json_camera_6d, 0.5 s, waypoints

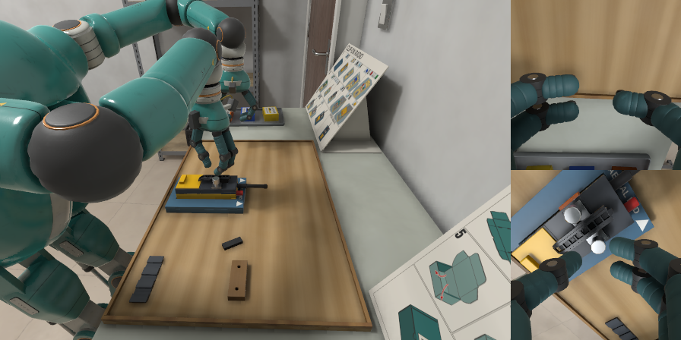R -91 -13 609, 2 84 54, 81 30 -50, 23, tips 0 -20 145, 12 19 146, -12 20 147. L -58 -150 825, 1 84 54, -100 -1 4, 25, tips 0 21 129, 12 -20 131, -12 -20 130. Base. Camera 430, -2 -84 -54
{"right": {"position": [-0.091, -0.013, 0.609], "rotation": [0.587, -0.444, 0.677, 0.809, 0.300, -0.505], "gripper": 0.023, "thumb": [0.000, -0.020, 0.145], "index": [0.012, 0.019, 0.146], "middle": [-0.012, 0.020, 0.147]}, "left": {"position": [-0.058, -0.150, 0.825], "rotation": [-0.034, 0.538, -0.842, -0.999, -0.007, 0.037], "gripper": 0.025, "thumb": [0.000, 0.021, 0.129], "index": [0.012, -0.020, 0.131], "middle": [-0.012, -0.020, 0.130]}, "base": [0.000, 0.000, 0.000]}

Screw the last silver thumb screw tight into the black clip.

{"right": {"position": [-0.091, -0.016, 0.614], "rotation": [0.558, -0.455, 0.694, 0.829, 0.285, -0.481], "gripper": 0.017, "thumb": [0.000, -0.018, 0.145], "index": [0.012, 0.016, 0.146], "middle": [-0.012, 0.017, 0.146]}, "left": {"position": [-0.058, -0.151, 0.825], "rotation": [-0.035, 0.535, -0.844, -0.999, -0.018, 0.030], "gripper": 0.025, "thumb": [0.000, 0.021, 0.129], "index": [0.012, -0.021, 0.130], "middle": [-0.012, -0.021, 0.130]}, "base": [-0.001, 0.000, 0.000]}
